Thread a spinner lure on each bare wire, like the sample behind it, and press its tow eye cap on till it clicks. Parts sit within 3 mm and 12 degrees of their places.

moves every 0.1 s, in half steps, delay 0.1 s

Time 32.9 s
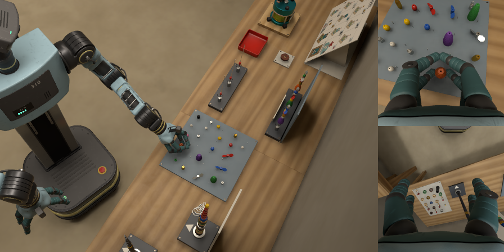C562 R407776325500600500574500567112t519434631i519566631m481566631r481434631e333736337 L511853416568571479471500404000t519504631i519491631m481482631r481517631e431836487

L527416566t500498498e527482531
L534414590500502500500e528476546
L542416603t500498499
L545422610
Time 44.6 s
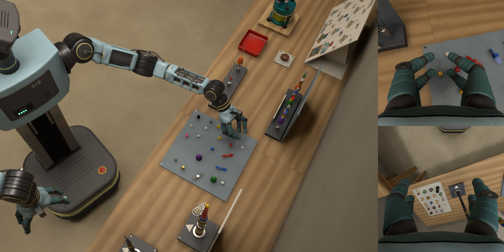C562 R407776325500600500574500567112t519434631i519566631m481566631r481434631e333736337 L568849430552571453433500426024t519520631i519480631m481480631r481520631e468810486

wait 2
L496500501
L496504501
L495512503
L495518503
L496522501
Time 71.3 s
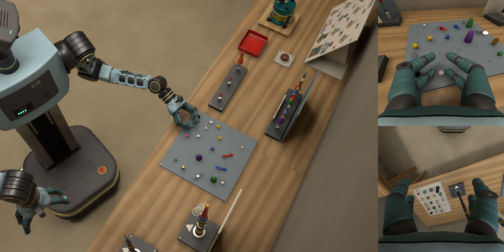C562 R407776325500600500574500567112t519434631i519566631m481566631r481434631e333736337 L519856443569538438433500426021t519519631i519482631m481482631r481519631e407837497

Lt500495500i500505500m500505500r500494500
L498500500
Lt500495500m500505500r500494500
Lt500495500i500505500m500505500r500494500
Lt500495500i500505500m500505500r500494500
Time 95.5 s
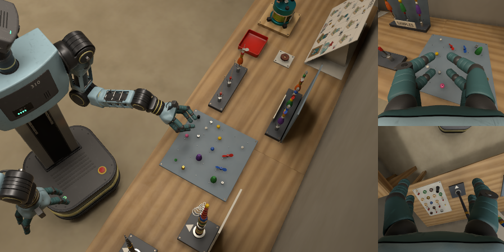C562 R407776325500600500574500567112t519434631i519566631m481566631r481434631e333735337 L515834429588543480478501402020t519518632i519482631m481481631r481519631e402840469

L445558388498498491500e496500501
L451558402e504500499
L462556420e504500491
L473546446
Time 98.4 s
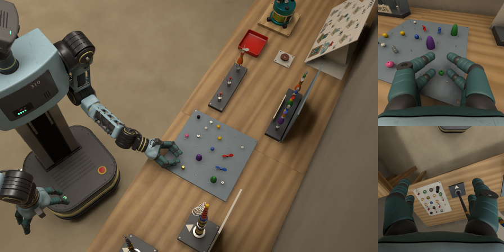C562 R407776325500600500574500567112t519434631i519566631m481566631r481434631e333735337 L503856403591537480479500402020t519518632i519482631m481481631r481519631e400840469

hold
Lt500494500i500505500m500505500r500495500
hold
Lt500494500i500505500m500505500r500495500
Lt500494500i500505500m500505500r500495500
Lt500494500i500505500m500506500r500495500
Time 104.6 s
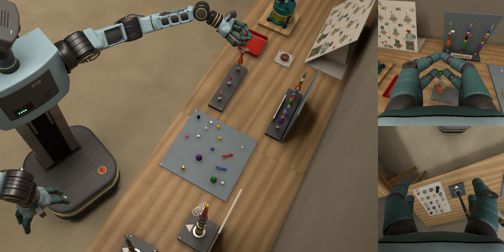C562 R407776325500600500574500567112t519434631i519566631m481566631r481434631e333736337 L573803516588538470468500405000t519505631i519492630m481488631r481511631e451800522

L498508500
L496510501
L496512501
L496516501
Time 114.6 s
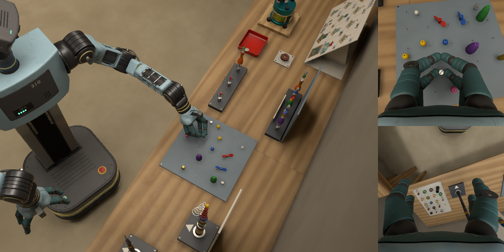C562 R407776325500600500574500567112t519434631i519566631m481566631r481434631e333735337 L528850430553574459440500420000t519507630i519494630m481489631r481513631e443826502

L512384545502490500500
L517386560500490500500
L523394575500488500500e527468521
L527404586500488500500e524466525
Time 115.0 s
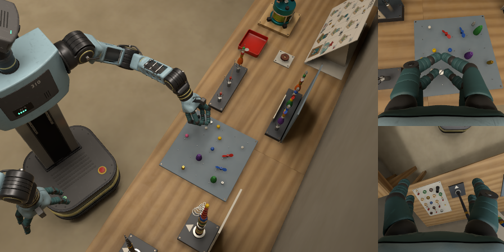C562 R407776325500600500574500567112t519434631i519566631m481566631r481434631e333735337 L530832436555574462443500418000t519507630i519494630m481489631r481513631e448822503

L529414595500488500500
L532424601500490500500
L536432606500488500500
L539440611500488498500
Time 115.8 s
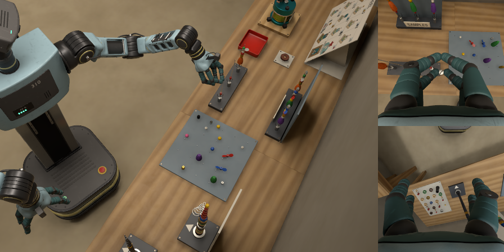C562 R407776325500600500574500567112t519434631i519566631m481566631r481434631e333735337 L543807470559574469454500411000t519507630i519494630m481489631r481513631e453813509

L549468619500488500500e519460518
L551474619500486498500e519456518
L554478618502486498500
L558484616502486498500
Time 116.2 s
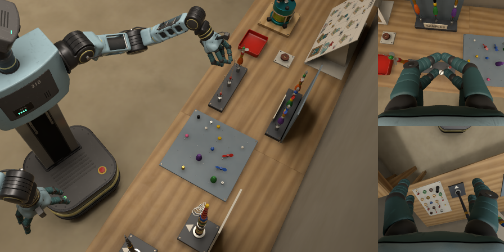C562 R407776325500600500574500567112t519434631i519566631m481566631r481434631e333736337 L551802490561575472460499409000t519507630i519494630m481489631r481513631e457807512

L565490611502488498500
L570496604502490498500
L568504584
L560508562
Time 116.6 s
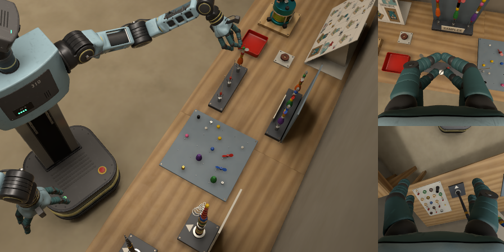C562 R407776325500600500574500567112t519434631i519566631m481566631r481434631e333735337 L562800508562574476465499406000t519507630i519494630m481489631r481513631e461796514

L544508538502496498500
L528506523
L514504513
hold
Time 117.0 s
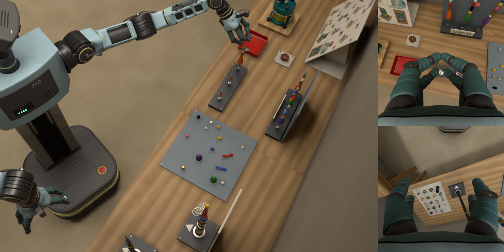C562 R407776325500600500574500567112t519434631i519566631m481566631r481434631e333735337 L571802516563575478467499406000t519507630i519494630m481489631r481513631e466786513

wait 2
L496498499
hold
L498498498
L505500497
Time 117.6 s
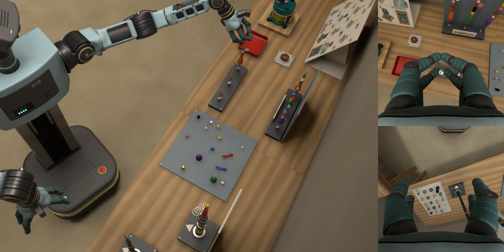C562 R407776325500600500574500567112t519434631i519566631m481566631r481434631e333735337 L572802517563575478467500405000t519507630i519494630m481489631r481513631e466785513

L509500496
L511500496
L509500498
L506500499
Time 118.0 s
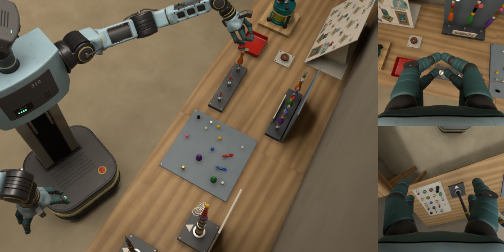C562 R407776325500600500574500567112t519434631i519566631m481566631r481434631e333735337 L574803516563575478467500405000t519507630i519494630m481489631r481513631e467782512

L502502500
L498504500
L496504499
L496506499
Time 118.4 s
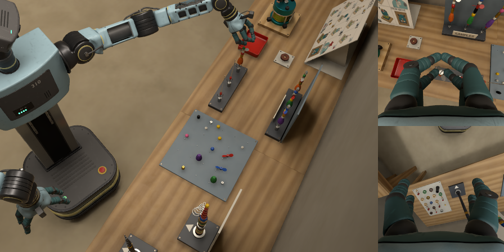C562 R407776325500600500574500567112t519434631i519566631m481566631r481434631e333735337 L575803516563575478467500405000t519507630i519494630m481489631r481513631e468780512

L496508499
L496510501
L496510501
hold
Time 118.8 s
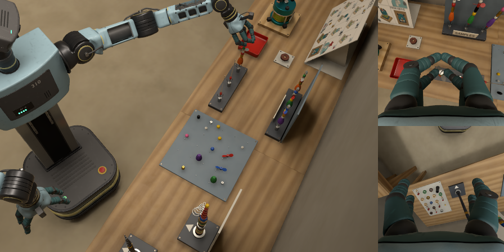C562 R407776325500600500574500567112t519434631i519566631m481566631r481434631e333735337 L575805516563575478467500405000t519507630i519494630m481489631r481513631e468781512

hold
hold
hold
L496498499t500499500i500501499m500505498r500495498
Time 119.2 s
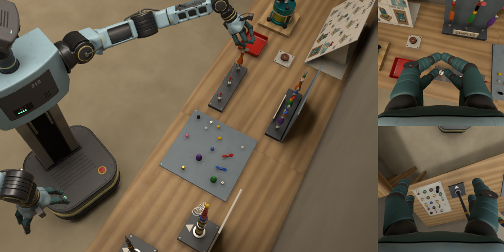C562 R407776325500600500574500567112t519434631i519566631m481566631r481434631e333735337 L575806516563575478467500405000t519507630i519494630m481489631r481513631e467782512

Lt500504500i500497500m500501499r500498499
Lt500508501i500492501m500497500r500502500
Lt500508501i500491501m500495500r500503500
Lm500495500
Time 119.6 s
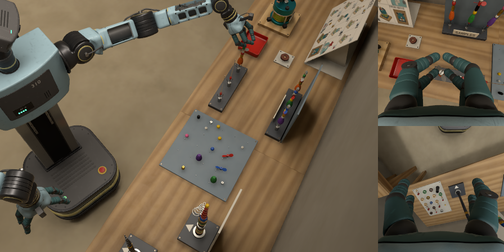C562 R407776325500600500574500567112t519434631i519566631m481566631r481434631e333735337 L575806516563575478468500405007t519512631i519489631m481487631r481514631e467782512

Lm500497500
Lt500501500
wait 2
L494494499500502500500
L494492497500508500500
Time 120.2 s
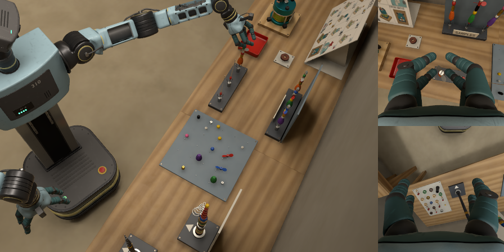C562 R407776325500600500574500567112t519434631i519566631m481566631r481434631e333735337 L575806516563575478467500405016t519516631i519484631m481484631r481516631e467782512

L495486495500514500500
L496486501500518500500
L495482503500520500500
L493482505500518500500
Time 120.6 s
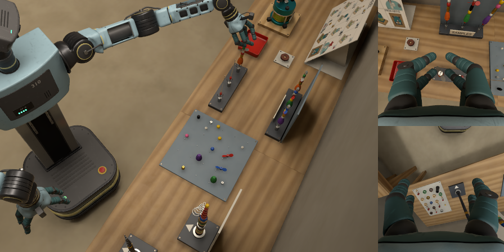C562 R407776325500600500574500567112t519434631i519566631m481566631r481434631e333735337 L575804516561575473460500408016t519516631i519484631m481484631r481516631e469778511

L494482501500514500500
hold
L494492497500504500500
L496494497
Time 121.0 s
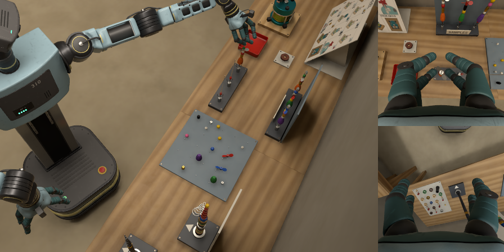C562 R407776325500600500574500567112t519434631i519566631m481566631r481434631e333735337 L575802516559575469453500412016t519516631i519484631m481484631r481516631e472774506

hold
hold
hold
Lt500495500i500505500m500506500r500495500
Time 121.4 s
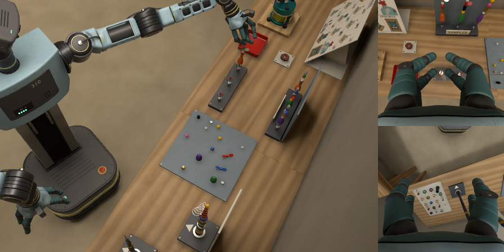C562 R407776325500600500574500567112t519434631i519566631m481566631r481434631e333735337 L575802516559575469453500412016t519516631i519484631m481484631r481516631e472773506

hold
Lt500495500i500505500m500506500r500495500
Lt500495500i500505500m500506500r500494500
Lt500495500i500505500m500506500r500494500
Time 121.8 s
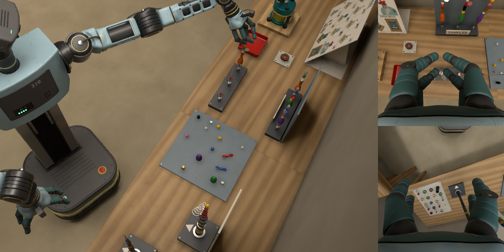C562 R407776325500600500574500567112t519434631i519566631m481566631r481434631e333735337 L575802516559575469453500412006t519511631i519488631m481490631r481511631e472773506

Lt500495500i500505500m500506500r500494500
Lt500496500i500505500
L494502499t500492496i500512495m500513494r500487494
L494506499t500481489i500528482m500529481r500471481
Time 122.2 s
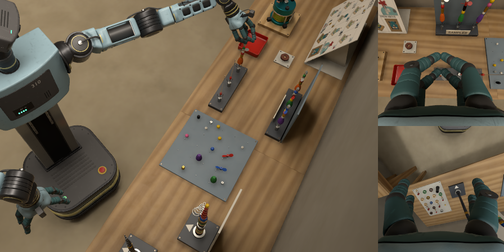C562 R407776325500600500574500567112t519434631i519566631m481566631r481434631e333735337 L575802516559575469453500412000t519506632i519493632m481494632r481507632e472773506

L494508499t500487493i500520489m500521488r500479488
L496508499t500493496i500511494m500511494r500489494
L496512499t500498499i500504498m500503498r500497498
L500516500t500498499i500504498
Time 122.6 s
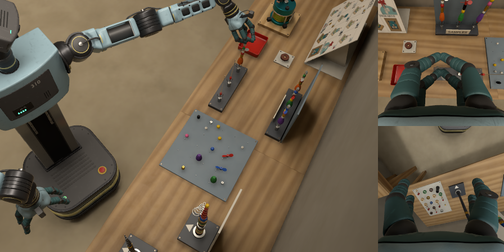C562 R407776325500600500574500567112t519434631i519566631m481566631r481434631e333735337 L575802515559575469453500412000t519505630i519493631m481496631r481504630e472774506

L500520500t500498499i500504498m500502498r500498499
L502522500t500498499m500501499r500499499
L504526501r500500499
L506528501t500498499i500504498m500501499r500501499
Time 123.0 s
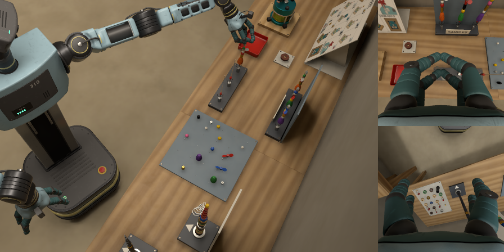C562 R407776325500600500574500567112t519434631i519566631m481566631r481434631e333735337 L574803515559574469453501412000t519506631i519493631m481495629r481504629e472774506

Lm500500499
Lm500505498r500497499
Lm500505499r500495499
L504514499t500498499m500506499r500494499
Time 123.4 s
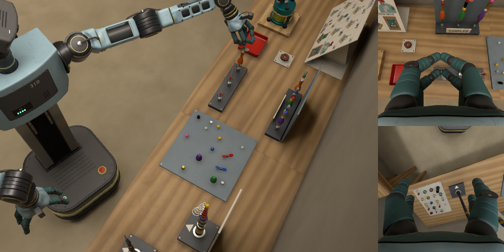C562 R407776325500600500574500567112t519434631i519566631m481566631r481434631e333735337 L575805516559575469453500412000t519506631i519493631m481492630r481509629e472774505

Lm500507499r500494499
Lr500493499
Lm500507498
Lm500510493r500487492
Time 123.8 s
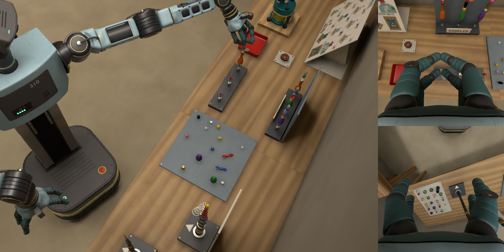C562 R407776325500600500574500567112t519434631i519566631m481566631r481434631e333735337 L575805516559575469453500412000t519506631i519493631m481492631r481508630e472774505

Lm500511493r500486492
Lt500497499i500505498
Lr500488494
Lr500489495
hold
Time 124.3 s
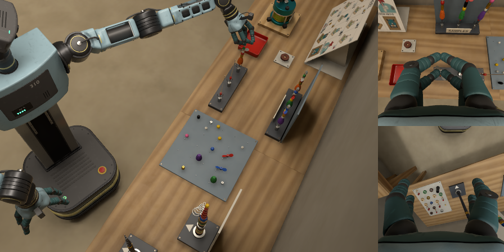C562 R407776325500600500574500567112t519434631i519566631m481566631r481434631e333735337 L575805515559575469453500412000t519506631i519493631m481492629r481507628e472774505

Lt500498499
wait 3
L506518501
L508522501e507492483
L508526501e510484477
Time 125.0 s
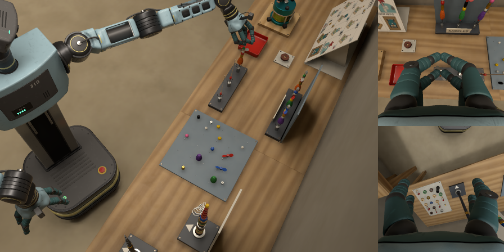C562 R407776325500600500574500567112t519434631i519566631m481566631r481434631e333735337 L575805516559574469453500412000t519506631i519493631m481492629r481508628e473773504

Re500500502 L510528500e510478477
Le507482483
L510526500
hold
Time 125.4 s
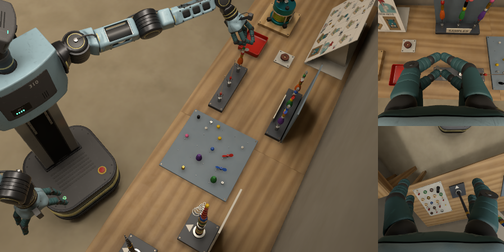C562 R406776325500600500574500567112t519434631i519566631m481566631r481434631e333735337 L575805516559574469453501412000t519506631i519493631m481492628r481508628e474770502

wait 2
L510522502
L508518501e497510504
L508512501498500500500e494520509
L506508501e493524517
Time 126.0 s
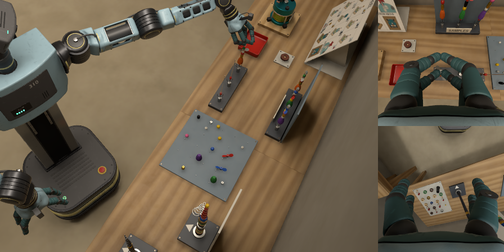C562 R406776325500600500574500567112t519434631i519566631m481566631r481434631e333735337 L575805515559575469453501412000t519506631i519493631m481492628r481507628e474770502

L504504501e491520519
L500502500e493516515
L500500500e496510509
L500502498e499506504
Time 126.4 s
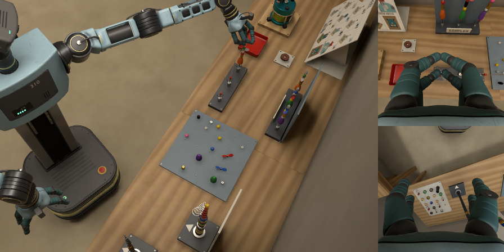C562 R407776325500600500574500567112t519434631i519566631m481566631r481434631e333736337 L575805516559575469453500412000t519506631i519493631m481493628r481508628e472774505

hold
L500502498
Lm500511494
hold
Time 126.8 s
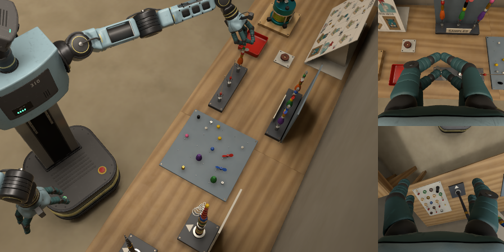C562 R407776325500600500574500567112t519434631i519566631m481566631r481434631e333735337 L575805516559575469453500412000t519506631i519493631m481493629r481508629e472774506

hold
L498500498t500499500i500502499m500497502r500503502
Lt500498499i500504498m500499501r500500501
L498500498
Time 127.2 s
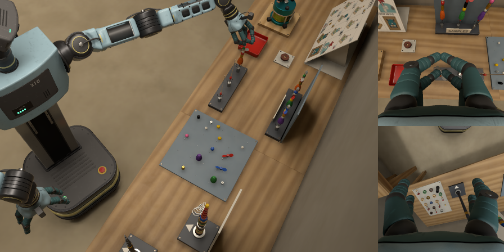C562 R407776325500600500574500567112t519434631i519566631m481566631r481434631e333735337 L575805516559575469453500412000t519506631i519493631m481492629r481509629e472774506

hold
hold
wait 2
L498498498
L496494497
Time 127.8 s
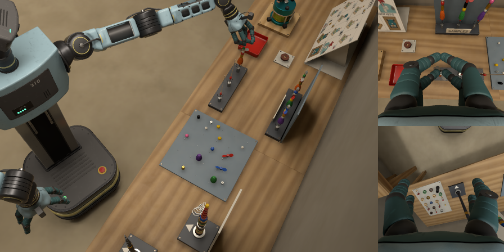C562 R407776325500600500574500567112t519434631i519566631m481566631r481434631e333735337 L575805516559574469453500412000t519506630i519493631m481491629r481509629e471775507

hold
hold
hold
hold
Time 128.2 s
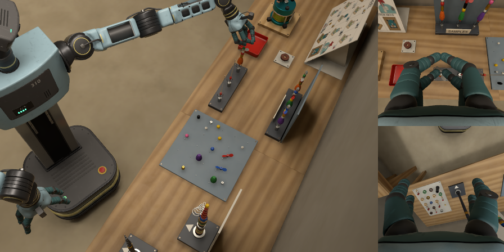C562 R407776325500600500574500567112t519434631i519566631m481566631r481434631e333735337 L575804515559574469453500412000t519506630i519493631m481491630r481509630e471775507

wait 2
Lt500500499i500502499m500501500r500501500
Lt500508501i500494500m500494501r500507501
Lt500516501i500485501m500487501r500513501
Lt500518501i500482501m500485501r500514501
Lt500511500i500487501
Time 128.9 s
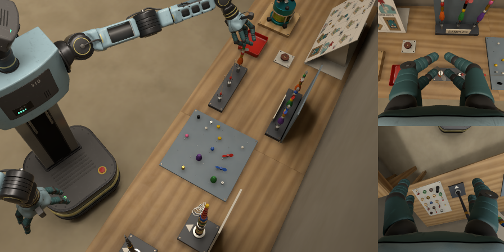C562 R407776325500600500574500567112t519434631i519566631m481566631r481434631e333735337 L575804515559574469453500412022t519520631i519482631m481481631r481520631e471775507

hold
Lt500501500i500498500
hold
L491492502
L487480506
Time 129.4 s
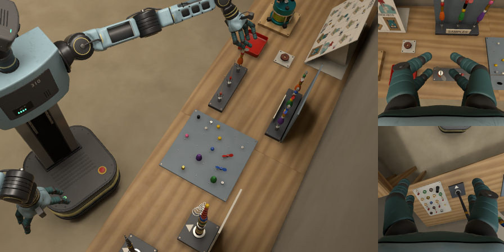C562 R407776325500600500574500567112t519434631i519566631m481566631r481434631e333735337 L575804515559574469453500412033t519525631i519476632m481475631r481525631e471775507

L482472501
L476470487500502500500
L472472475
L471472470
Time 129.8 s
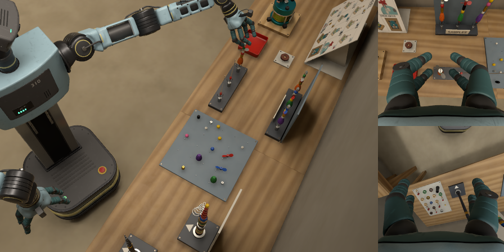C562 R407776325500600500574500567112t519434631i519566631m481566631r481434631e333735337 L573801515559574469453500412033t519525631i519475632m481475631r481525631e469776510

L467478447500498500500
L462484418500496498500
L459494389498494498500
L458502374498492498500
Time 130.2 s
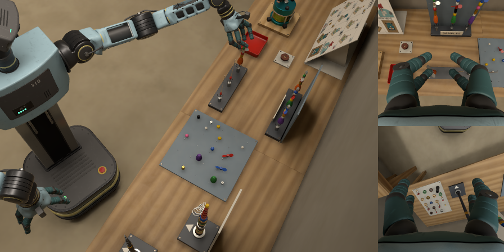C562 R407776325500600500574500567112t519434631i519566631m481566631r481434631e333735337 L569797507559575469453500412033t519525631i519475632m481475631r481525631e466786512

L461508367498492500500e484556489
L464514363498492500500
L466518364496494499500
L468522364496494499500
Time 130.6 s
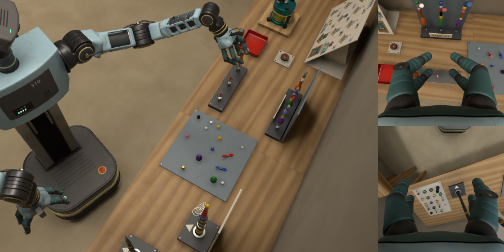C562 R407776325500600500574500567112t519434631i519566631m481566631r481434631e333735337 L563798486562574473458501409033t519525631i519475632m481475631r481525631e464797510

L470524362496494499500
L472526363498494498500
L472530365498494498500
L472530365498494498500
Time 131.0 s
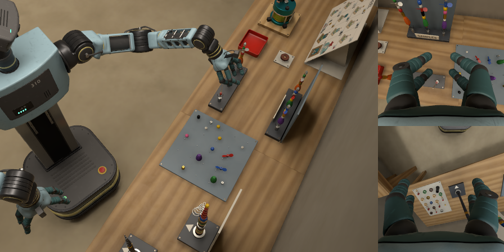C562 R407776325500600500574500567112t519434631i519566631m481566631r481434631e333735337 L558802464563573475463501407033t519525631i519475632m481475631r481525631e464801507

L472532365496494499500e520504457
L471534367496494499500
L473540367498494500500
L473542369498494498500
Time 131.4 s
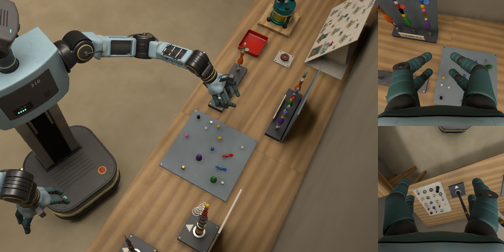C562 R407776325500600500574500567112t519434631i519566631m481566631r481434631e333734337 L553809439565573478468500405033t519525631i519475632m481475631r481525631e468802497

L475544367498494498500
L475544369498494498500
L475548371498494498500
L474552375498492498500
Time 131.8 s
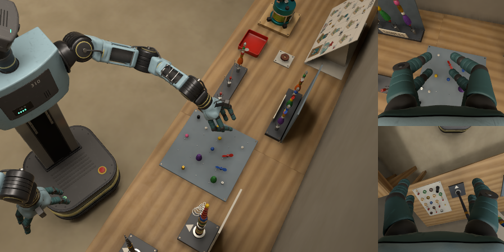C562 R407776325500600500574500567112t519434631i519566631m481566631r481434631e333734337 L550816420566572480471500404033t519525631i519475632m481475631r481525631e469806486

L476558378498492498500
L477564382498492498500
L478574388501494496500
L478582396500494498500
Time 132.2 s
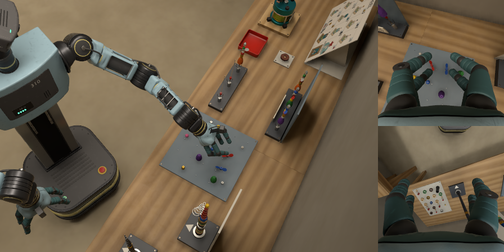C562 R407776325500600500574500567112t519434631i519566631m481566631r481434631e332734337 L547825399568572483476500403033t519525631i519475632m481475631r481525631e468810469

L481584415e481504427
L486580441
L492566466
L496546487
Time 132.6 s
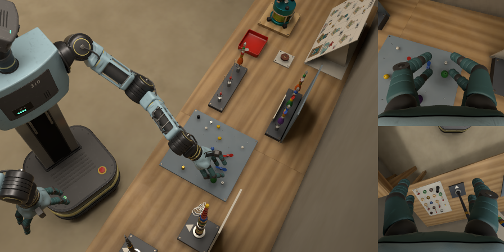C562 R407777325500600500574500567112t519434631i519566631m481566631r481434631e332735337 L544839384569571486479500402033t519525631i519475632m481475631r481525631e465811456

L496526497
hold
hold
hold
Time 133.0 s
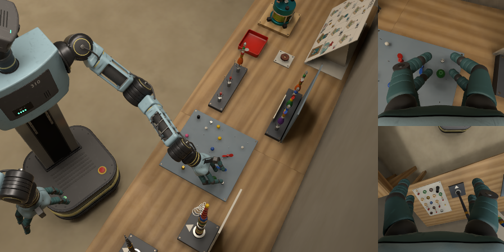C562 R407776325500600500574500567112t519434631i519566631m481566631r481434631e332735337 L544845382569571485479500402033t519525631i519475632m481475631r481525631e463812454

hold
hold
hold
L500498502
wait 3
L498502502
L498508502
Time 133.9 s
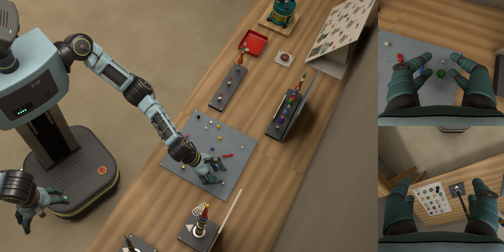C562 R407776325500600500574500567112t519434631i519566631m481566631r481434631e332735337 L544846382569571485479500402033t519525631i519475632m481475631r481525631e463812454

L498516502
L498522502
L498528502
L498532502
